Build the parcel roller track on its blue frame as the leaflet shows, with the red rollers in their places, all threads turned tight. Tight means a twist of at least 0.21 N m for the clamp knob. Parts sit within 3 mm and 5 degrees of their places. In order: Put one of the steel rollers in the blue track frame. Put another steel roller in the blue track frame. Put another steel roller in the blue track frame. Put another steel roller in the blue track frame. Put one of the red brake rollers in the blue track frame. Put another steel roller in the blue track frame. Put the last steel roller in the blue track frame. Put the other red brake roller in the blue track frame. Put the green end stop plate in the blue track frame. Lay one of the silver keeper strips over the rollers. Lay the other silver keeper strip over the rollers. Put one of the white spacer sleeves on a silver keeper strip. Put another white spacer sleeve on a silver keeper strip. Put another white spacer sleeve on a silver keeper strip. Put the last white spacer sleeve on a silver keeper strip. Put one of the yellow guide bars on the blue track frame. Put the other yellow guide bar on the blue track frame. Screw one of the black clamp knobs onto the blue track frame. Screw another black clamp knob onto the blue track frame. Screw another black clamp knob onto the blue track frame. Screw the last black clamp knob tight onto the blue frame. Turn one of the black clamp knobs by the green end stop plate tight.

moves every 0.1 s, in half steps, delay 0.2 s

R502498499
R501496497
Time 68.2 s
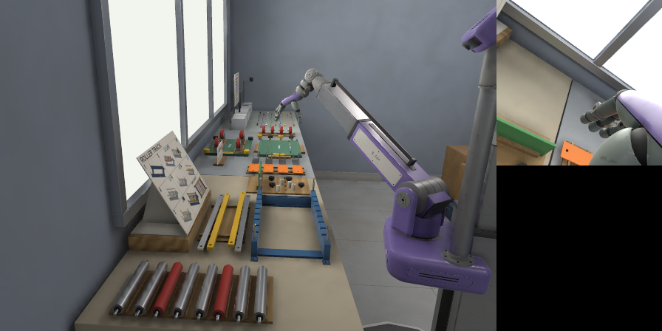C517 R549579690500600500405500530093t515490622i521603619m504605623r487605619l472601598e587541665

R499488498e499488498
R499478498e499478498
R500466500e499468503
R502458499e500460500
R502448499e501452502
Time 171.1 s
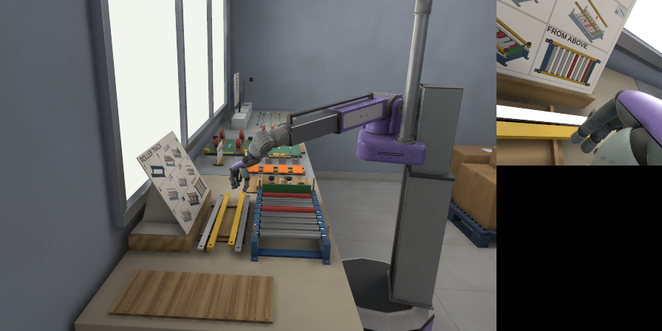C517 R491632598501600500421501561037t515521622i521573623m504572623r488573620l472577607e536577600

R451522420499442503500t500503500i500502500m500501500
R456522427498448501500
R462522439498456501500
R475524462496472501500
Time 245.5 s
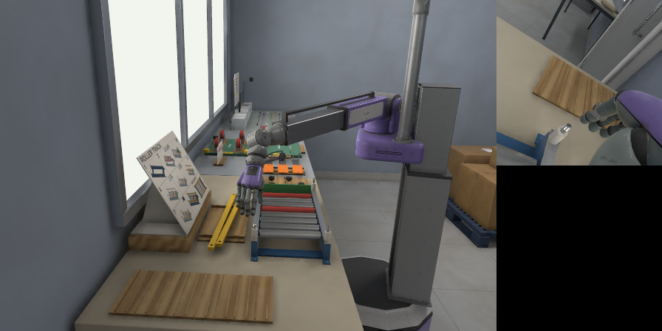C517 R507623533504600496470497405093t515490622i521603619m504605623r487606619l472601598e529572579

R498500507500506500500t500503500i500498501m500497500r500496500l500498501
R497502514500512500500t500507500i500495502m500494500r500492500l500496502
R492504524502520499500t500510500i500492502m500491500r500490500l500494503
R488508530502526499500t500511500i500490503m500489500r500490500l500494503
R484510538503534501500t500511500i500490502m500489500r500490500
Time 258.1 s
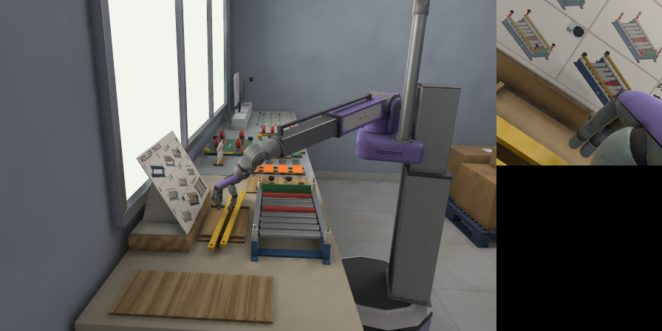C517 R479643577499599490401500513024t515528622i521566623m504567623r488567619l472569608e528588597

R501524502
R503520503
R501516502
R501514502
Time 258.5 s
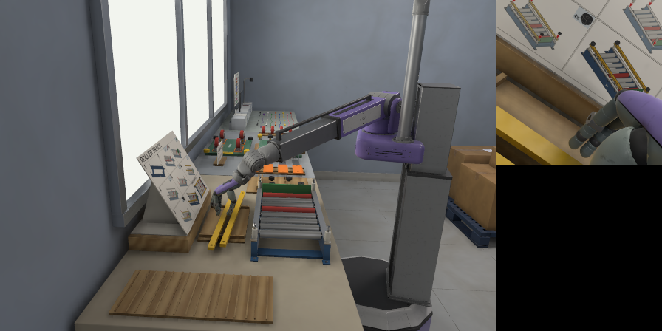C517 R478648577499599490401500512024t515528622i521566623m504567623r488567619l472569608e527593597

R501510502500498500500t500503500i500498500m500497500r500497500l501498500
R503506501499494503500t500507498m500498499
R503500501499490503500t501513496i500494499m500497499r500495500l500495500
R501498502501490502500t502520492i500490497m500495498r500496500
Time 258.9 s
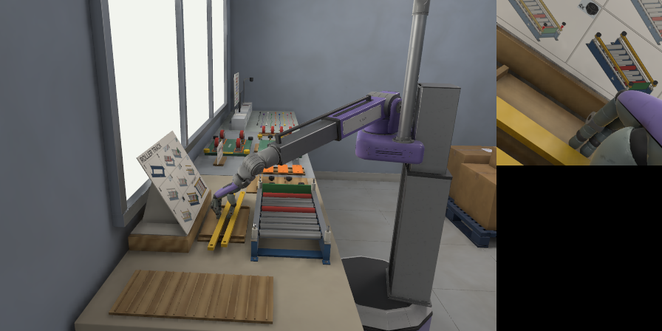C517 R478652577499599490401500512022t515529622i521566623m504567623r488566619l472568608e527596597

R501498502500492500500t502521491i499488497m500494498
Ri499487497r500496499
R501496502500498500500m500494498r500495499l500499500
Ri500486496
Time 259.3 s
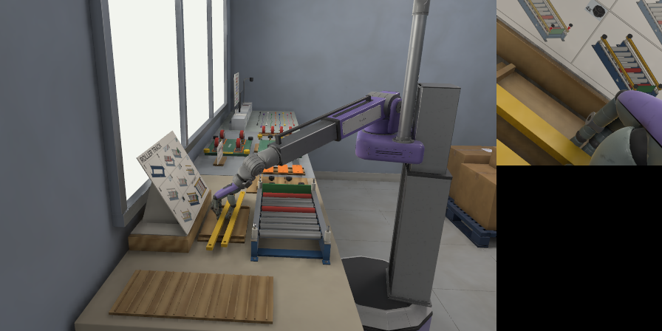C517 R478652577499599490400499506015t516535621i521565623m504564622r487563620l472564608e527597598

R501498502t501519492
hold
hold
R503476501
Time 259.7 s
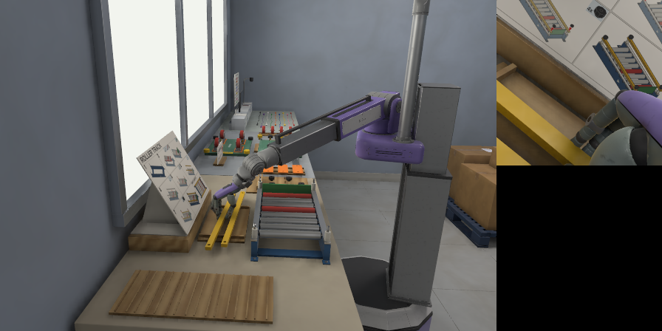C517 R478652577499599490400499505015t516534621i521564623m504564622r487562620l472563608e527597599

R506452500
R517420500
R532400499r501495498
R557400498500498500500
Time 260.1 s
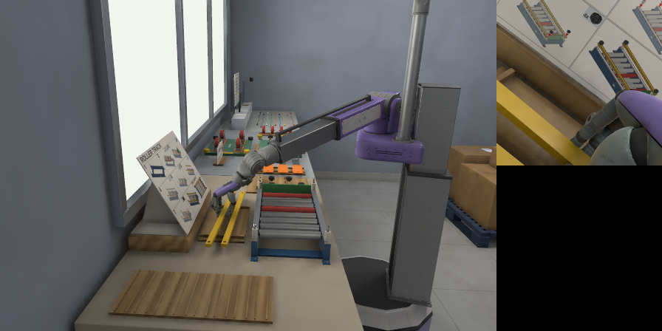C517 R478648577499599490400499505015t516534621i521564623m504564622r487562620l472563608e527593599

R581414495
R604436493501498502500
R617456493503498501500t500519492r500497499
R622472491
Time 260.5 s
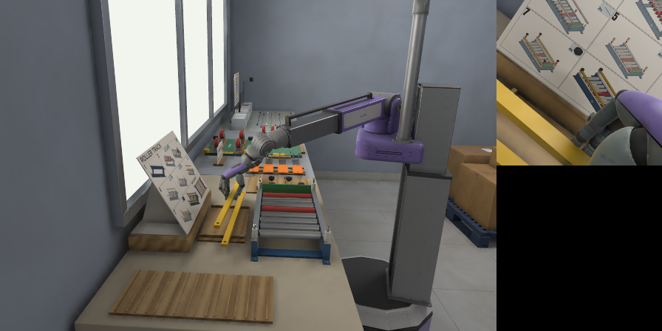C517 R488630576499599490400499504015t516534621i521564623m504563622r487561619l472563608e537577599

R625480492502496499500
R625482492
R626480494
R623480492502498499500
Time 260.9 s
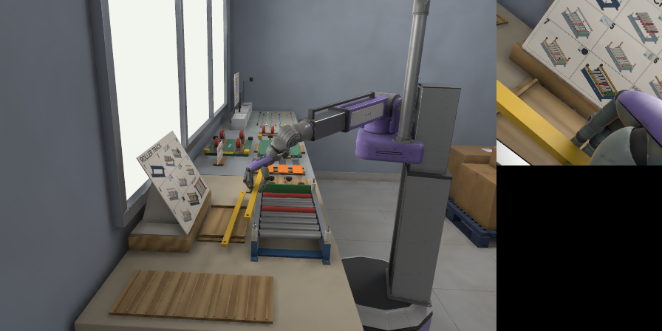C517 R512623574497600491400498503015t516534621i521564623m504563622r487561619l472563608e560572599

R625480492502496499500t499519492
R624482490
R623482492502498499500
R619484494503498501500
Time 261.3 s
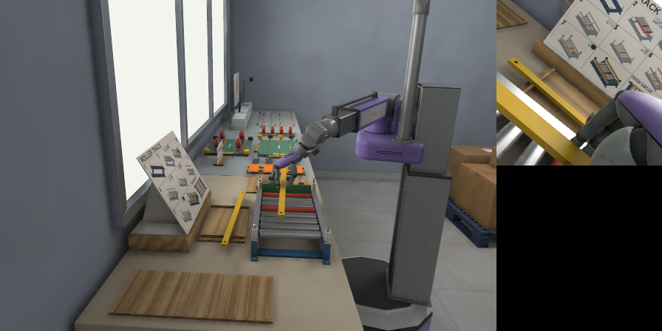C517 R537619572497600492400497501015t516534621i521564623m504563622r487561619l472563608e583569599

R610486493
R585502494
R556520496501498497500
R527532498
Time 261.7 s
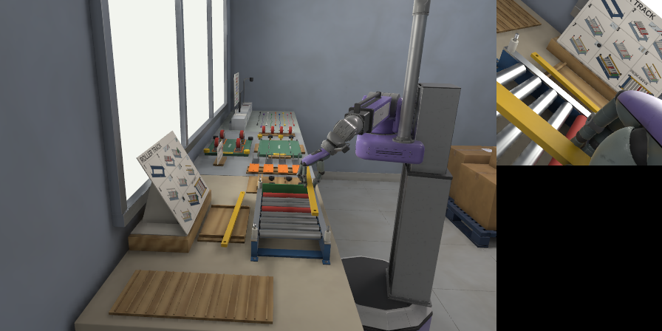C517 R561616571496600493400496499015t516534621i521564623m504563622r487562619l472563608e604566600

R511530500
R503518501
hold
R501498502t498519493r501496499
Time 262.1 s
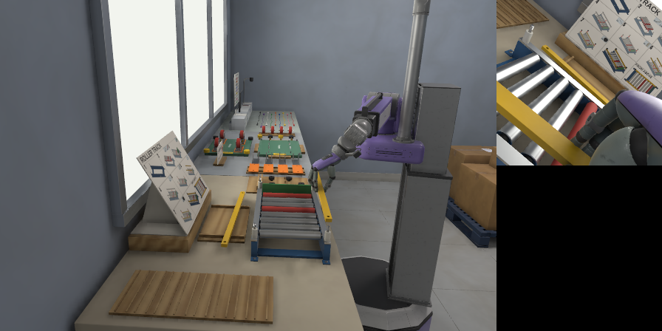C517 R568622570497600493400497499015t516534621i521564623m504563622r487562619l472563608e610570599

hold
R501498502
R501502502t499519492i500488497
R499508503497498499500
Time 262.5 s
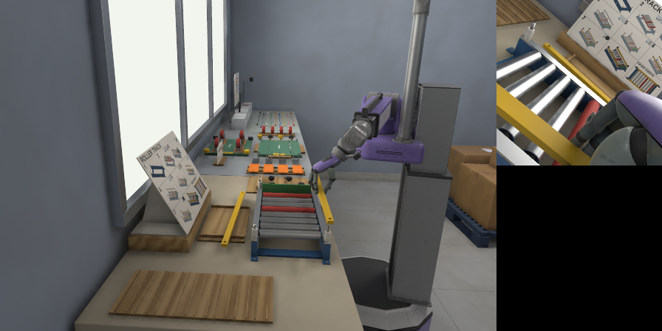C517 R568623570497600493400497499015t515534621i521564622m504563622r487562620l472563608e610571599

R499510503
R499510503497500499500
R501512502
R501512502
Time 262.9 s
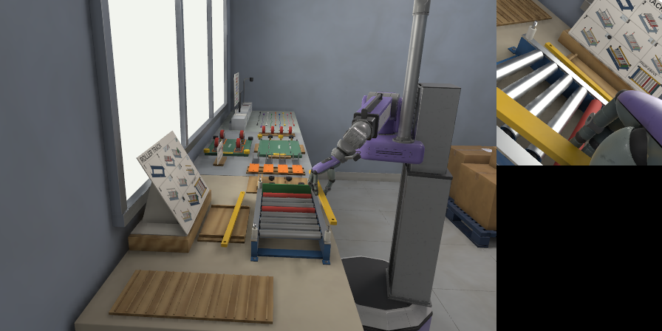C517 R568624570497600492400497498015t514533622i521563623m504563622r488562620l472563608e610572600

R501510502
R501508502
R501506502
hold
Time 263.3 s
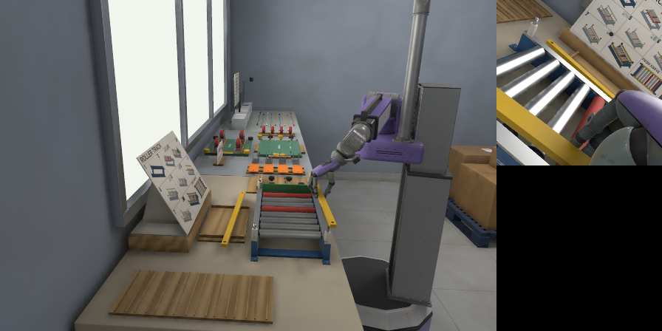C517 R568627570498600492400498498015t514533622i521563623m504563622r488562620l472563608e610574600

Rt500520492i499489497m501496499r501495498
hold
hold
R499492503
R499488503
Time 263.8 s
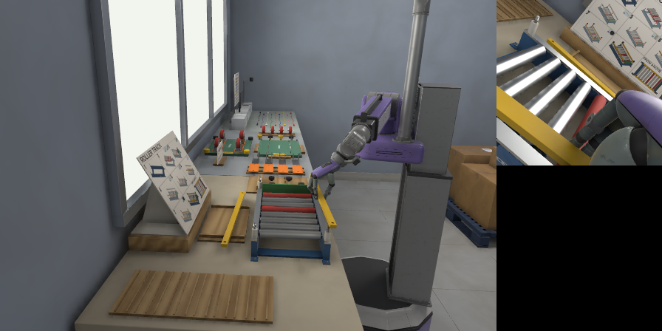C517 R568628570498600492400498498015t514533622i521563623m504564622r488562619l472563608e610575600

R501486502
R501486502
R501490502
hold
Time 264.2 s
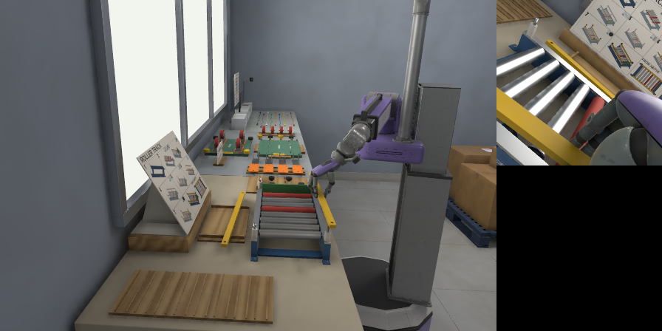C517 R568626570498600492400498498015t515533622i521564623m504563622r488562619l472563608e610574600

hold
R499498503499502498500t501520491
R498498501499504496500
R498498501500506496500
R499500503500506496500
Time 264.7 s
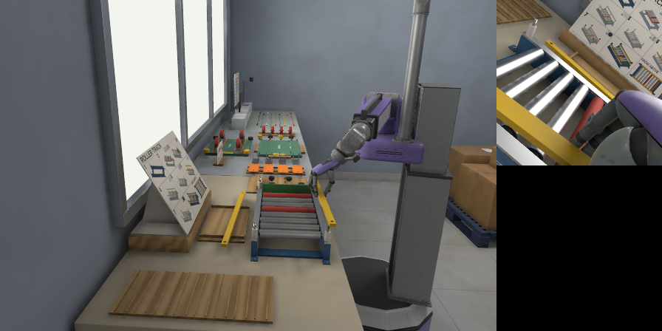C517 R568625570498600492400498499015t515534621i521564623m504563622r488562619l472563608e610573600

R499504503
R499506503
R501508502
R501508502
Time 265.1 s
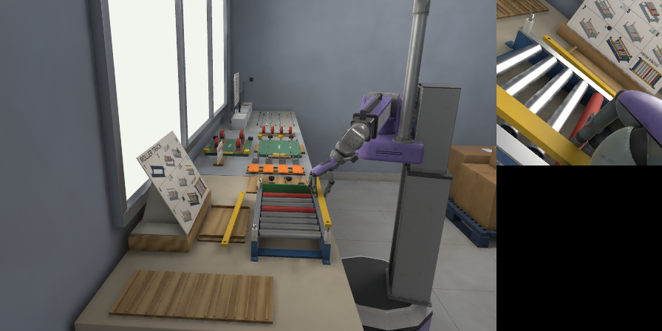C517 R568626570501600492400501502015t515534621i521564623m504563622r488562619l472563608e608573599

hold
hold
R499498503
R499498503500502500500
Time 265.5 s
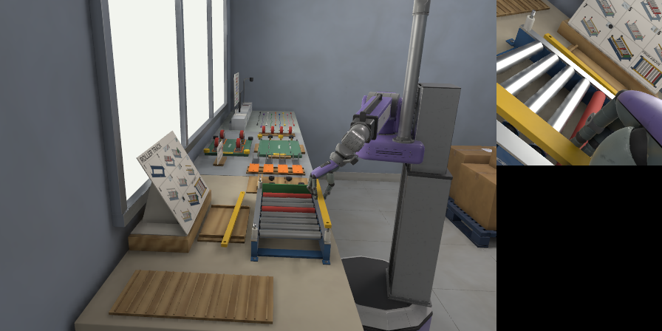C517 R568628570501600492400501502015t515534621i521564623m504564622r488562619l472563608e608574599

hold
hold
R503498503500498500500t501519492m500495498r500496498
R504500505
R501500504
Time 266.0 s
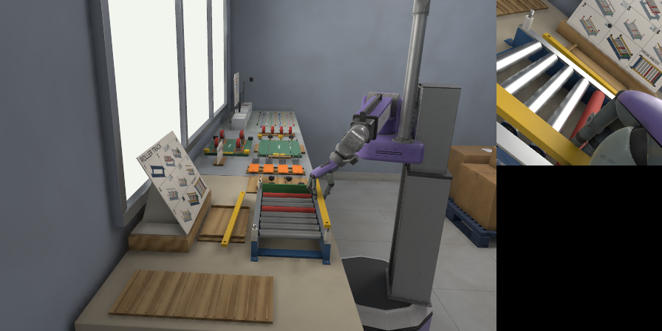C517 R568628570500600492400501503015t515534621i521564623m504564622r488562619l472563608e608574599

hold
R497498499
R499498496r500497499
hold
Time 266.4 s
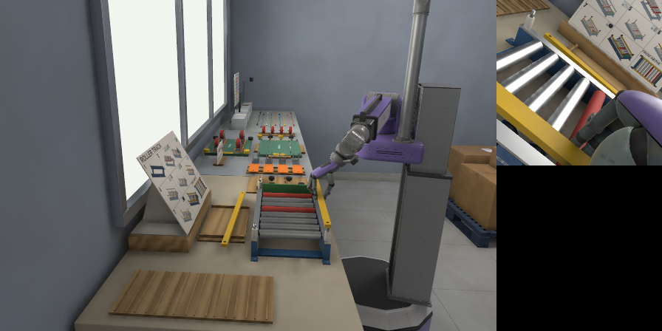C517 R568628570501600492400501502015t515534621i521564623m504563622r488562619l472563608e608575599

R502498499
R504498500
R503498503500498500500
R502498506
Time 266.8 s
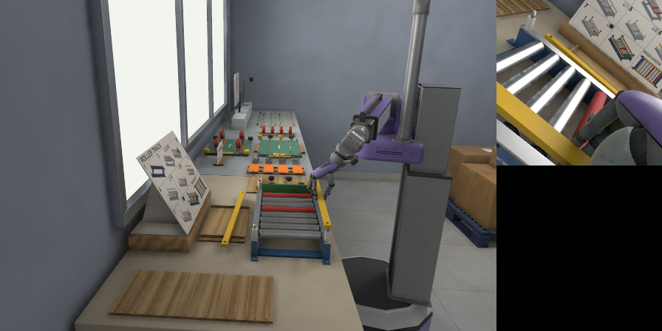C517 R568628569501600492400501502015t515534621i521564623m504563622r488562619l472563608e608575599

R501498508
R500496506
R498496505500502500500
R499498503
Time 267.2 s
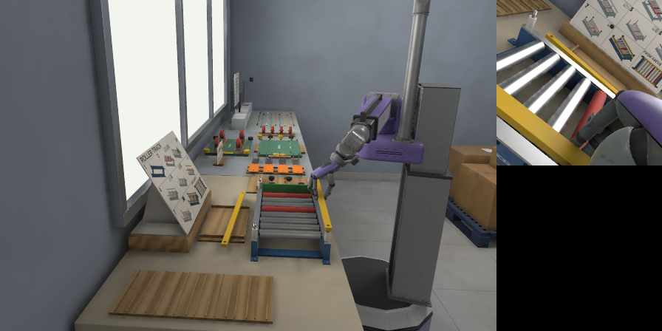C517 R569628570501600492400501501015t516534621i521564623m504563622r488562619l472563608e609575599

R498498501
hold
hold
hold
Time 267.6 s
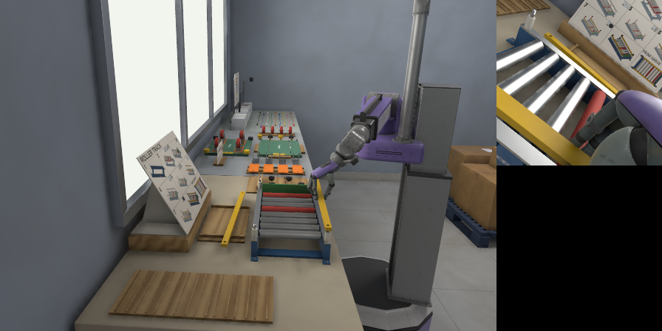C517 R568628570501600492400501502015t515534621i521564623m504563622r488562619l472563608e609575599

hold
R500498500499500503500
R500498500500498504500
hold
R501500502499500503500
R501504502496500501500
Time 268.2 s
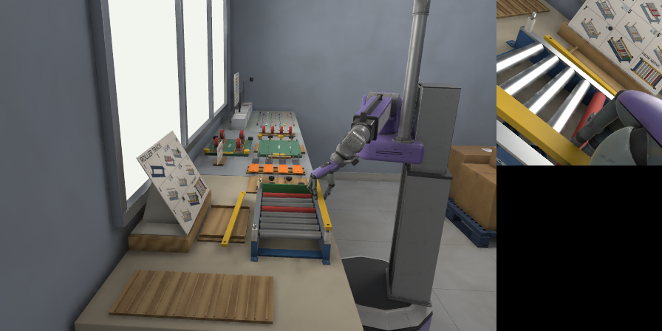C517 R568628570499600492400499501015t515534621i521564623m504563622r488562619l472563608e609575599

R501506504496500500500
R500506504496500500500
Rt500518493
hold
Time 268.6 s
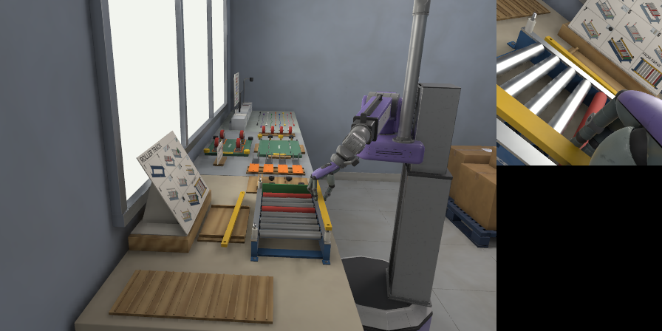C517 R568629570498599490400499501015t515534621i521564623m504563622r488562619l472563608e609576600

R501498502
hold
hold
R501506502
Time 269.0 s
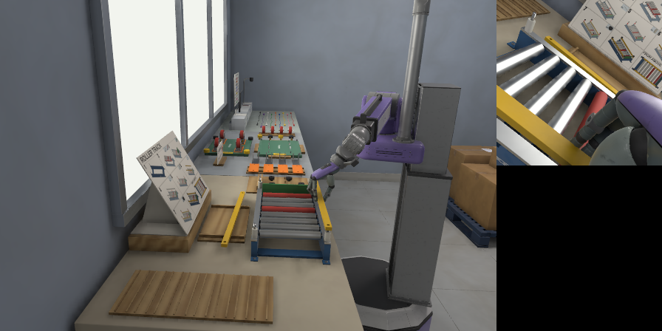C517 R568630570498599489400498501015t515534621i521564623m504563622r488562619l472563608e609577601

R501512502497498499500t500514495i500491498m500496498r500498499
R501514502t500505498i500497499m500499499r500499500
R499510503t500499500i500501500m500501500r500501500
Rl500501500
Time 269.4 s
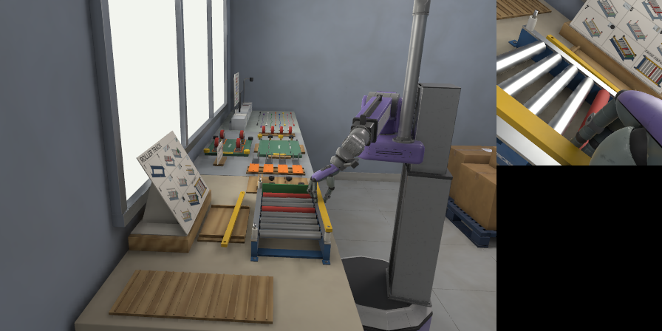C517 R568632570499599488400499500015t515533621i521564623m504563622r487562619l472563608e609578601

Rt500499500i500501500m500501500r500501500l500502500
Ri500501500m500501500r500502500
Rt500498500i500503500m500503500r500503500l500504500
Rt500497500i500503500m500503500r500504500
Ri500502500m500502500l500503500
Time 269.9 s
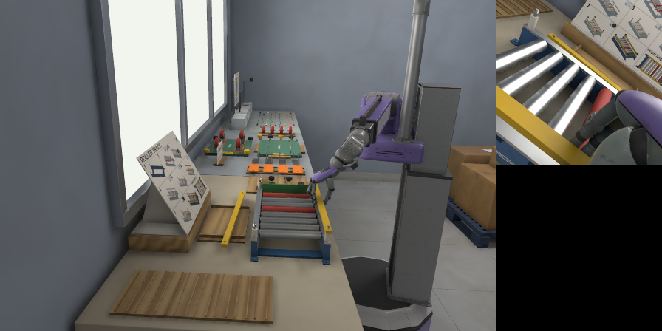C517 R568633570499599488400499500019t515531622i521566623m504565622r487564619l472564608e609579601

R499484503t500496500m500501500r500502500l500504500
R497466503t500499500i500501500l501502500
R474452505500502500500i500498500m500499500r500499501
R442448511500504500500t500505499i500499500m500500501
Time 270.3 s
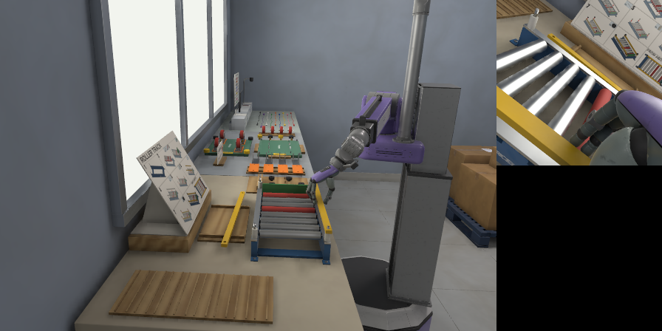C517 R568632570499599488400499500025t515528622i521569623m504568622r487568619l472568608e609578601

R411468514500504500500t500500501i500502500m500501500r500501500
R394498518500504500500t500500501i500499500m500499500r500500499
R385518517500506500500t500505499i500498500r500500499
R381524519500506500500t499500500i500502500m500501500r500501500
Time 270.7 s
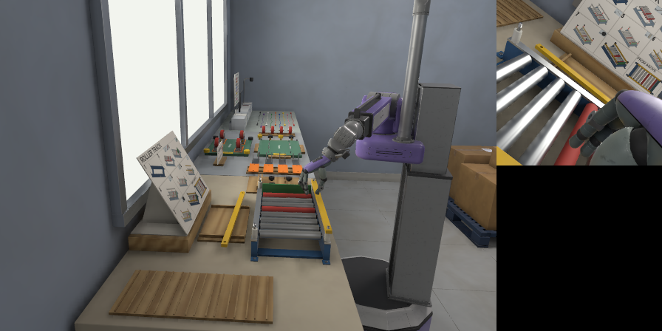C517 R558623571499599488400499502023t515530621i521568623m504568623r487567620l473569608e600571601

R381526519501506502500t500499500i500499500m500500501r500500501
R384526520501506502500
R384526520501506502500m500499500
R384526520501506502500
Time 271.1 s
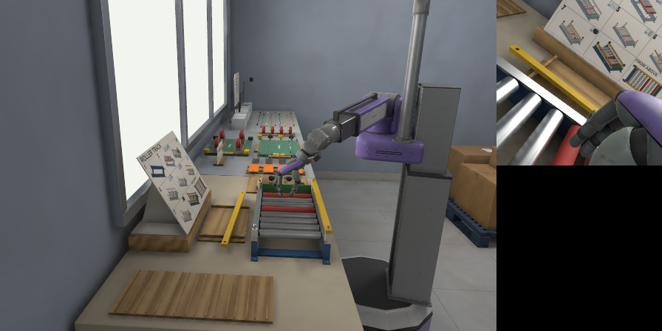C517 R534628575499599489400500506023t515530622i521569623m504568623r487568619l473569608e580575601

R385526517501506502500
R383526518500506500500
R389524518500506500500
R394524518
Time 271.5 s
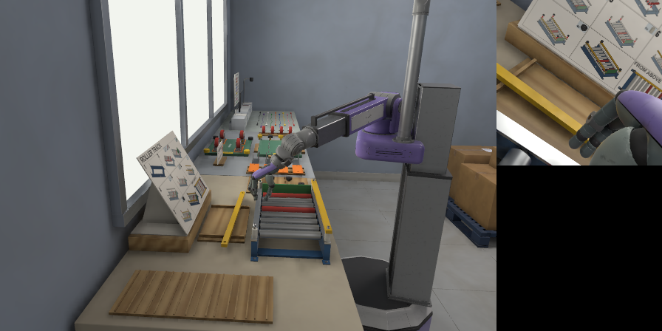C517 R511633579499599489401500510023t515529622i521567623m504567623r487567620l473569608e558580602

R424528513499504503500
R460532506
R490524502
R500510500
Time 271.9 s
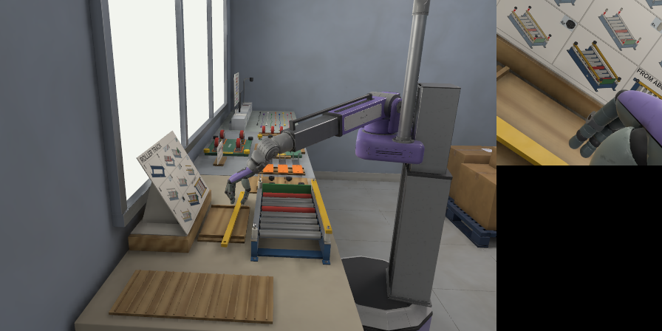C517 R490639582500599489401501513023t515529622i521567623m504567623r487567620l473569608e539585602

hold
hold
R503512501
R505526502502498499500
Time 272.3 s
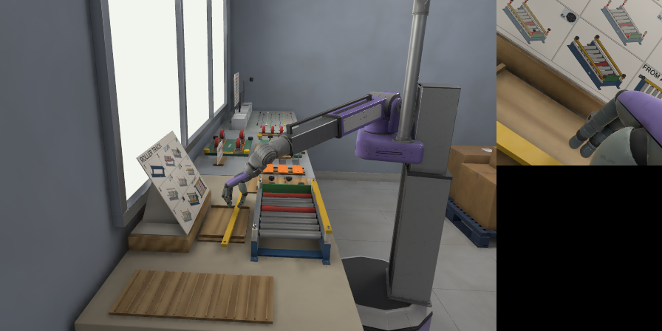C517 R488642582499599489401500514023t515529622i521567623m504567623r487567620l473569608e537588602

R505532502
R503526501
R501520502
R501518502
